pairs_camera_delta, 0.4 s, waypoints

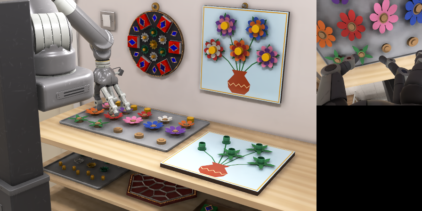R -221 10 1942, 2 96 29, 65 21 -73, 58, tips 0 -42 176, 30 124 157, 0 39 178, -30 124 157. Base. Camera 1527, 1 -95 -32

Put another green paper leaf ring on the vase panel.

position x=-27 y=+21 z=+25 rotation rx=+0.1 ry=-4.9 rz=-1.7 grip=-1 thumb thumb_x=+0 thumb_y=+0 thumb_z=+0 index index_x=+0 index_y=+0 index_z=+0 middle middle_x=+0 middle_y=+1 middle_z=+0 ring ring_x=+0 ring_y=+0 ring_z=+0 | base forward=+0 left=+0 turn_left=+0.0
